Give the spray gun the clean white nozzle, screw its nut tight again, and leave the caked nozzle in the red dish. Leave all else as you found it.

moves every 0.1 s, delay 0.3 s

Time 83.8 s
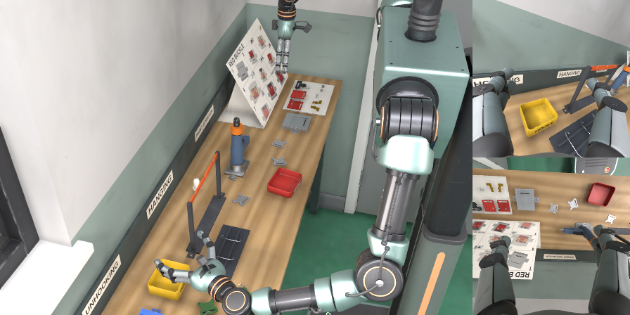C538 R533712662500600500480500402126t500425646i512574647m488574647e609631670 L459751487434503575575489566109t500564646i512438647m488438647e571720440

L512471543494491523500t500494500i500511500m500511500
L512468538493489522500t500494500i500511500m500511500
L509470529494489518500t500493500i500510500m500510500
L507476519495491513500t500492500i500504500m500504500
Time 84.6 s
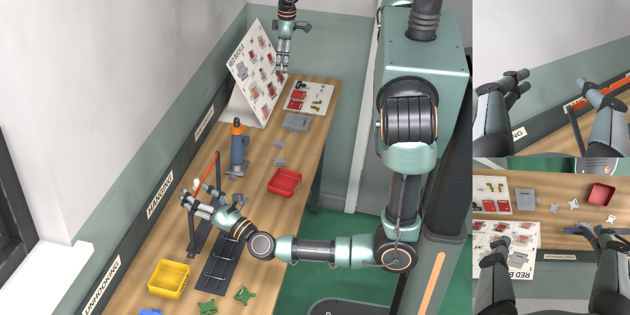C538 R533712663500600500480500402126t500425646i512574647m488574647e609631670 L466731518424477561550538578071t500547646i512459647m488459647e587728466

L501499498t500498500i500502500m500502500
Lt500489499i500505499m500505499
R501498500 Lt500501500i500495500m500495500
R501493499e499493500 L501494499t500502500e500494501
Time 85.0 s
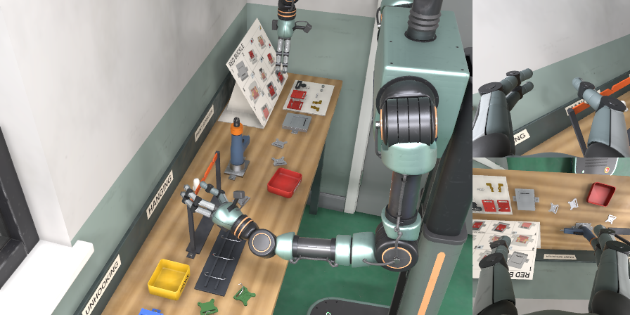C538 R533712662500600500480500402126t500425646i512574647m488574647e609631670 L466731518424477561550539578057t500540645i512466646m488466646e587728467

R501485499e500486500 L501485499e500486501
R501477498e501480500 L501477499e500480500
R502474498e501479500 L501475498e500479500
R502474498e501479500 L501475498e500479500
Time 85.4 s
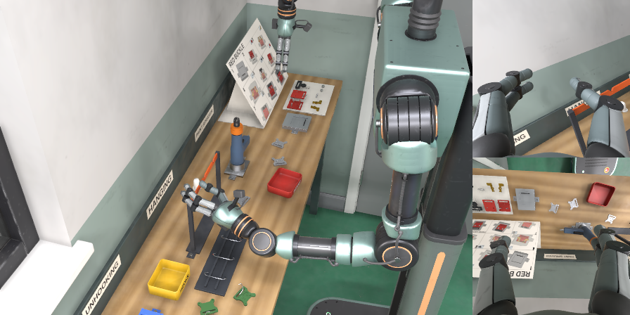C538 R533709663500600500480500402126t500425646i512574647m488574647e609628670 L466728518424477561550539578061t500540645i512462646m488462646e587725466

R502479499e499479500 L501479499e499479501
R501486499e497479500 L501487499e498481502
L500495499
hold
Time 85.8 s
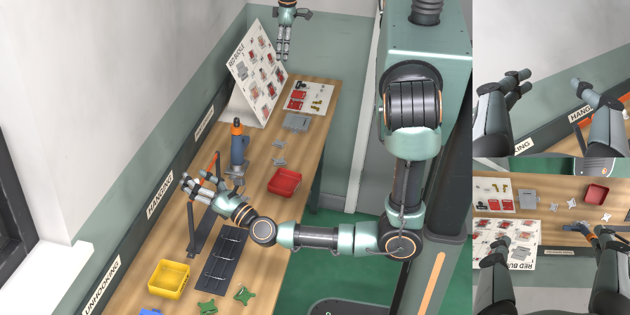C538 R533699662500600500480500402126t500425646i512574647m488574647e609620670 L466718518424477561550539577062t500540645i512461646m488461646e587717466

hold
hold
hold
B500499498
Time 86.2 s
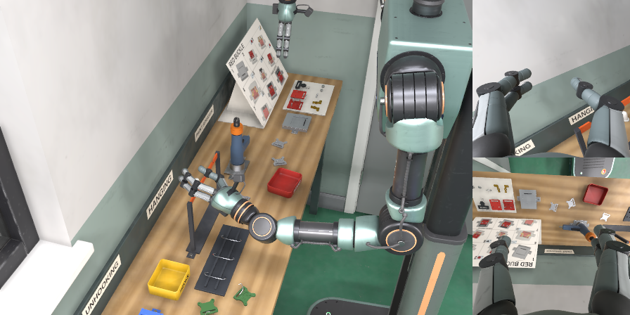C538 R533698663500600500480500402126t500425646i512574647m488574647e609616670 L466717518424477561550539578062t500540645i512461646m488461646e587714467

B500496491
B501492481
B501487470
B501483459
B501479450
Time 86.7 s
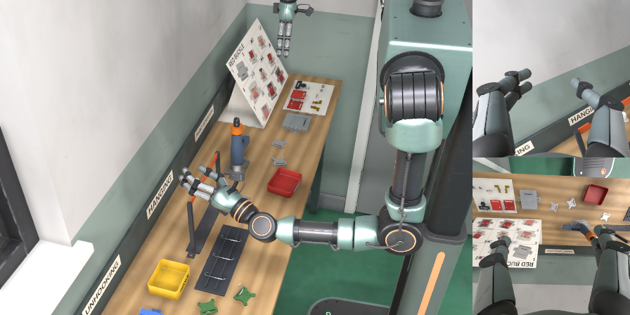C538 R535698664500600500478500402126t500425646i512574647m488574647e612616672 L466717520425477562551539577062t500540645i512461646m488461646e585714469

B502475442
R503499500 B502471434
B501470429
B500468424
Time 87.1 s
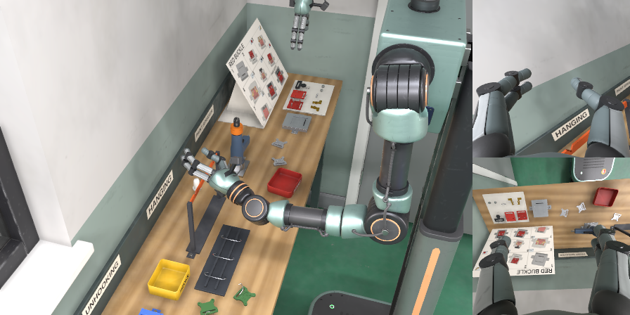C538 R554698680500600500466500406126t500425646i512574647m488574647e634616678 L467717547434477571561539569062t500540645i512461646m488461646e578714481

B501466420
B501466420
B501465416
B501466419
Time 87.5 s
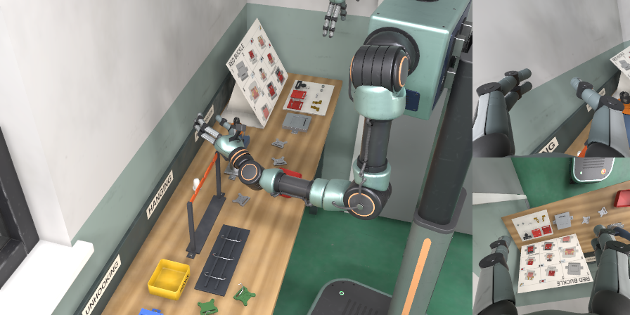C538 R585698700500600500449500414126t500425646i512574647m488574647e660617682 L475717585448477582572539557062t500540645i512461646m488461646e573714497

B501468424
B501469429
B501471432
B501475440
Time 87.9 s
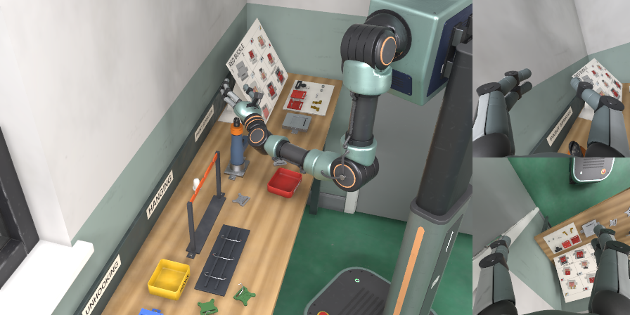C538 R635698717500600500428500430126t500425646i512574647m488574647e706617678 L498717635472477593585539536062t500540645i512461646m488461646e569714526

B501479448
B501482458
B501486466
B501490477
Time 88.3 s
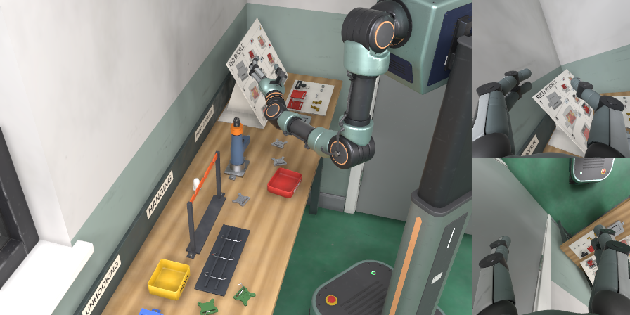C538 R673698720500600500416500446126t500425646i512574647m488574647e734617669 L523717665490477597590539519062t500540645i512461646m488461646e571714545

B501495488
hold
hold
hold
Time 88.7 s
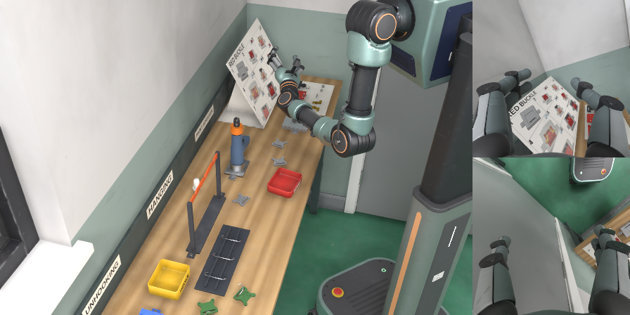C538 R690698718500600500412500453126t500425646i512574647m488574647e744617664 L536717678498477597591539511062t500540645i512461646m488461646e573714552

hold
hold
L501499499500500501500
L499500497499499504500
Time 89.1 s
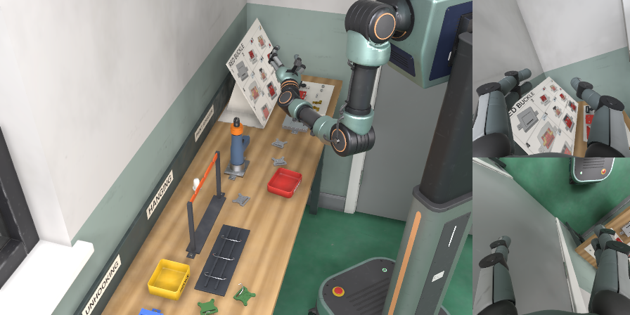C538 R690698718500600500412500453126t500425646i512574647m488574647e744617664 L535717678499477597592539511062t500540645i512461646m488461646e573714552

L496500493497498509500
L494501488493496517500
L492502484491495525500
L491502481489494531500
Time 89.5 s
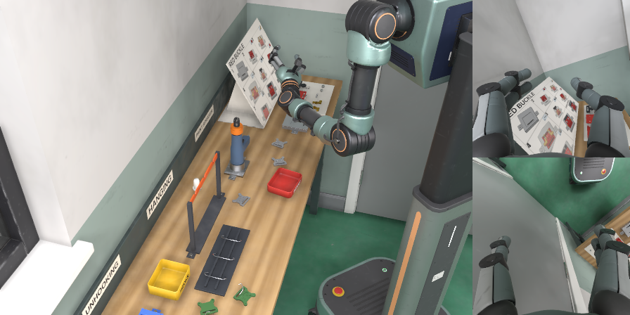C538 R690698718500600500412500453126t500425646i512574647m488574647e744617664 L536717678499478597590543511062t500540645i512461646m488461646e572714551

L490502479487494536500
L489502478486495539500
L489503479486497538500
L489503480486499536500
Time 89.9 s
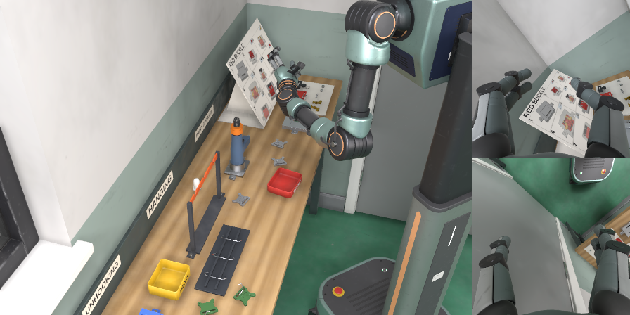C538 R690698718500600500412500453126t500425646i512574647m488574647e744617664 L532718671497492600566575508062t500540645i512461646m488461646e568711540

L490503481486500534500
L491503481486501533500
L491503481485502534500
L490503480485504535500
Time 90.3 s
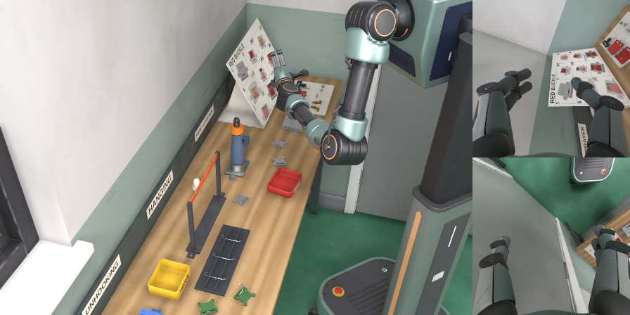C538 R690698718500600500412500453126t500425646i512574647m488574647e744617664 L529720664494509599523597493062t500540645i512461646m488461646e562708532

L489503480484506535500
L489503479483508536500
L489503479482509536500
L489503480482510535500
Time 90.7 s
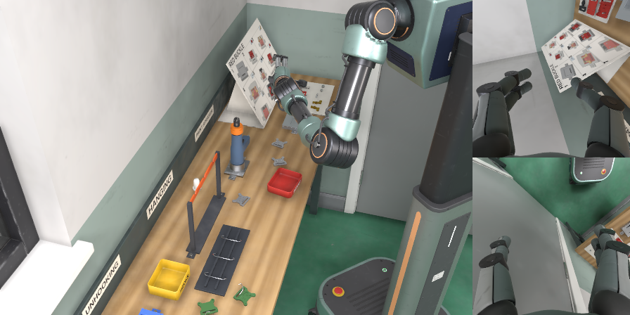C538 R690698718500600500412500453126t500425646i512574647m488574647e744617664 L524722655489528595469590470062t500540645i512461646m488461646e551699522

L489504479481512536500
L490503479481514534500
L490503479480515533500
L490503480479516532500
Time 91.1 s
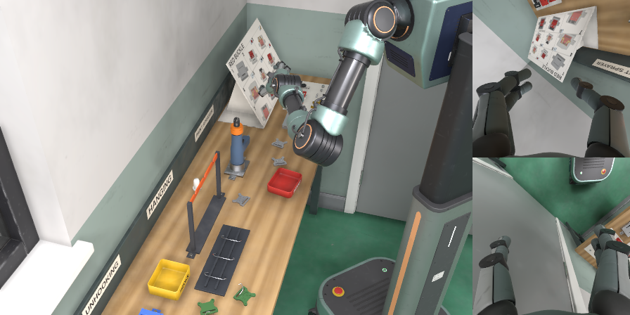C538 R690698718500600500412500453126t500425646i512574647m488574647e744617664 L520724647483545588425552458062t500540645i512461646m488461646e539689516

L490504480479517530500
L490503479478519530500
L489503479477520529500
L490503479477521527500
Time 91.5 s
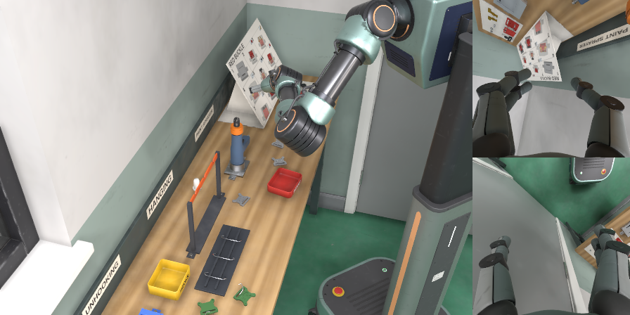C538 R690698718500600500412500453126t500425646i512574647m488574647e744617664 L515726638476560576404499471062t500540645i512461646m488461646e528678515

L490503480476522526500
L490503480476523525500
L490503480475524523500
L490504479474525522500
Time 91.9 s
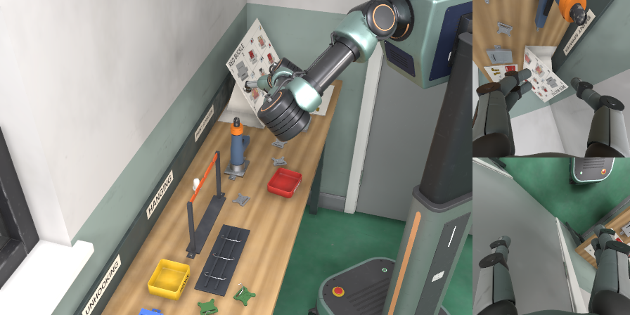C538 R690698718500600500412500453126t500425646i512574647m488574647e744617664 L511728629469572562411456508062t500540645i512461646m488461646e519667516

L490503480475525520500
L491503481476523517500
L492503483478521515500
L494502487483516511500
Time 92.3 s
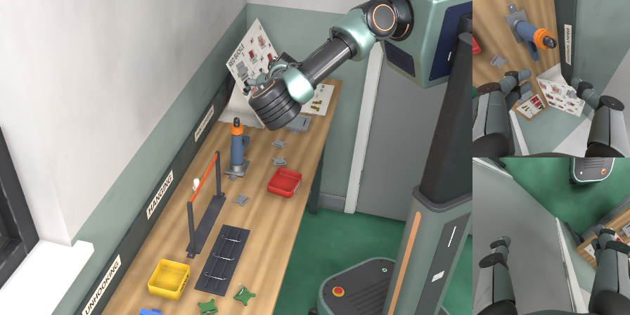C538 R690698718500600500412500453126t500425646i512574647m488574647e744617664 L506730621463581545440442555062t500540645i512461646m488461646e516664518

L496501490488512508500
L498500494493507504500
hold
hold
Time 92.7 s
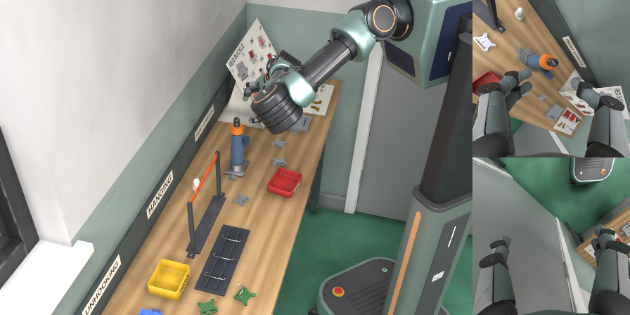C538 R690698718500600500412500453126t500425646i512574647m488574647e744617664 L503732615458585532470453583062t500540645i512461646m488461646e518669518

hold
hold
hold
L500499498
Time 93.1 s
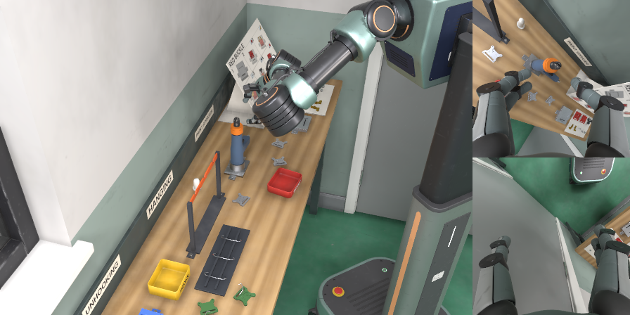C538 R690698718500600500412500453126t500425646i512574647m488574647e744617664 L503732614457585530474456586062t500540645i512461646m488461646e518669518

L500499497
hold
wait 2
L498501501499498498500
L494503504497496495500
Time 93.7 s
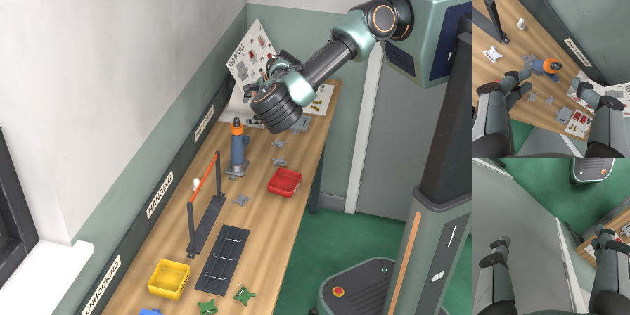C538 R690698718500600500412500453126t500425646i512574647m488574647e744617664 L503732613457585530474456586062t500540645i512461646m488461646e517667518

L489506507495493491500
L485509510493491486500
L482513514492489482500
L481516516491487480500
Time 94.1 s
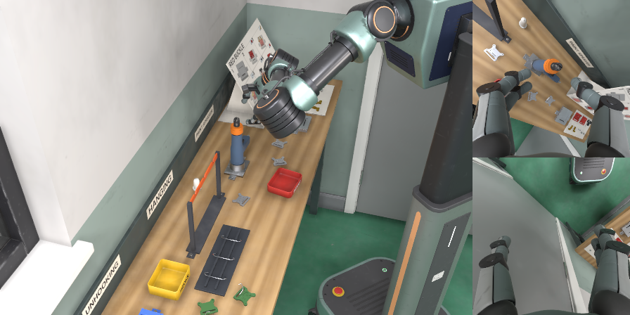C538 R690698718500600500412500453126t500425646i512574647m488574647e744617664 L501733615460588526468460586062t500540645i512461646m488461646e521677521

L484519514491488481500
L489522510492490483500
L493524505494492487500
L497525501496494492500
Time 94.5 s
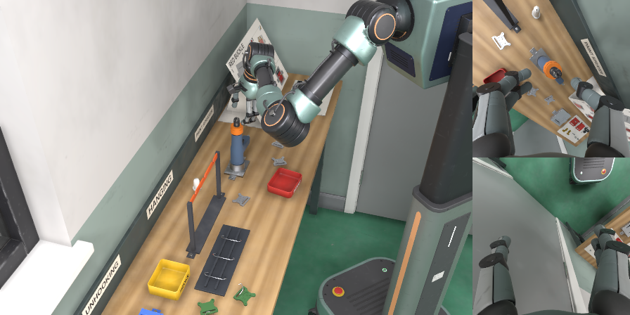C538 R690698718500600500412500453126t500425646i512574647m488574647e744617664 L494739620482598510446482582062t500540645i512461646m488461646e526693541

L499523498497496496500
L500518498
L500512499
L499508499500500500500
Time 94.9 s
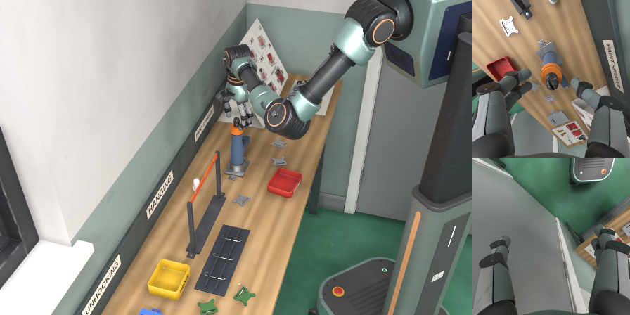C538 R690698718500600500412500453126t500425646i512574647m488574647e744617664 L492750622499600501436499577062t500540645i512461646m488461646e529699552

L500504499
hold
hold
hold
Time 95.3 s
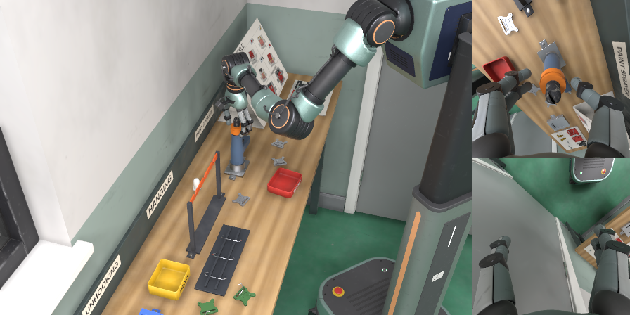C538 R690698718500600500412500453126t500425646i512574647m488574647e744617664 L492755622500600500435500576062t500540645i512461646m488461646e530700553

L500500500t500492500i500508500m500508500
L501501500t500488500i500512500m500512500
Lt500488500i500512500m500512500
Lt500488500i500512500m500512500
Lt500498500i500501500m500501500
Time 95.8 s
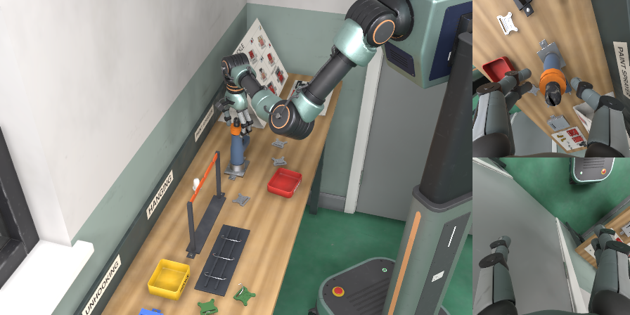C538 R690698718500600500412500453126t500425646i512574647m488574647e744617664 L492756623500600500435500576055t500536646i512465647m488465647e531700553

L501499498500496500500t500492497i500503498m500503498
L501499498500477500500t500484494i500508497m500509497
L501499498500457500500t500478492i500513496m500514496
L501499498500446500500
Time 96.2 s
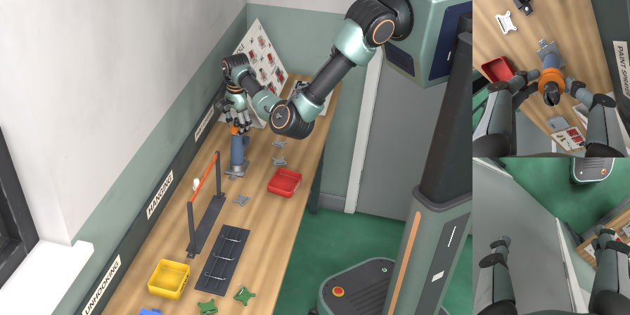C538 R690698718500600500412500453126t500425646i512574647m488574647e744617664 L492756623500600500435500576039t500530646i512474647m488473647e531700553

L501499498500443500500t500477492i500514496m500517495
L501499499500442500500
L500499499500443500500
L500499499500443500500
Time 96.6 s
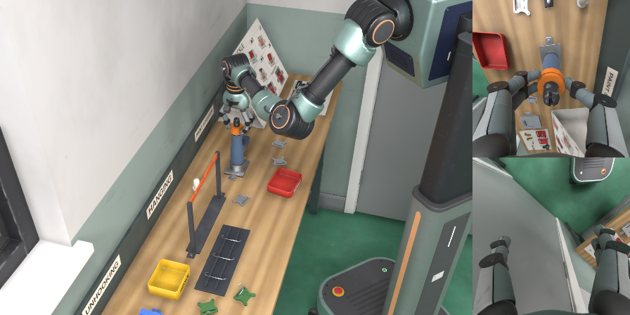C538 R690698718500600500412500453126t500425646i512574647m488574647e744617664 L492756623500600500403500524035t500527645i512476645m488474646e531700553

L499499499500442501500
L499499499500443501500
L499499499500443501500
L498499498500443500500
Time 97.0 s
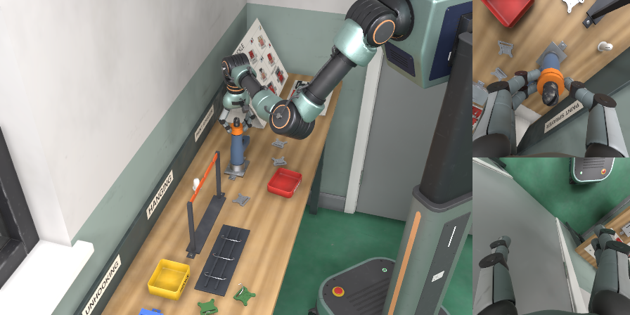C538 R690698718500600500412500453126t500425646i512574647m488574647e744617664 L492756623500600500417500445034t500526645i512476645m488474646e531700553

L498499498500443500500
L497499498500443501500
L497499497500443501500
L497499497500443500500
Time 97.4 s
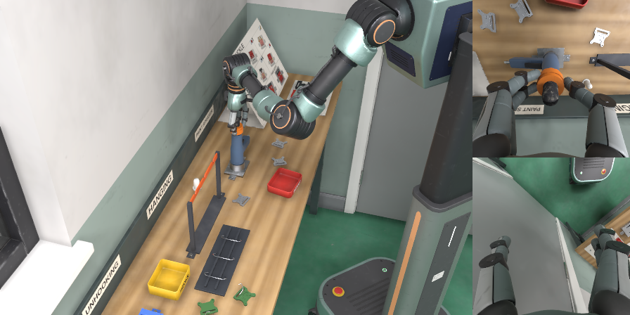C538 R690698718500600500412500453126t500425646i512574647m488574647e744617664 L493756623500600500485500401034t500526645i512476646m488474646e531700553

L497499496499443500500t500479493i500516495m500518495
L497499496499443500500
L497499495499442500500
L498499495500444500500
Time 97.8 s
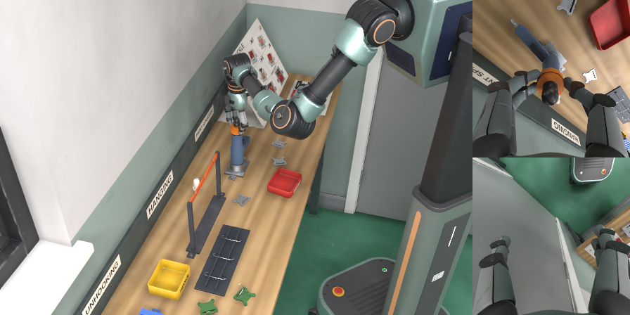C538 R690698719500600500412500453126t500425646i512574647m488574647e744617664 L493756624500600501553501416034t500526645i512476646m488474646e531700553

L498499494499443500500
L498499494499442500500
L499499494499442500500
L500498494500443500500
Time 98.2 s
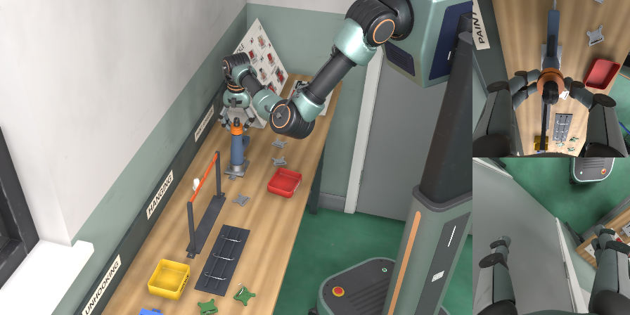C538 R690698719500600500412500453126t500425646i512574647m488574647e745617664 L492755624500600501600500492035t500527645i512476646m488474646e531700553

L500498494500444500500
L501498494499444499500
L501497495499443499500
L502497495500444500500
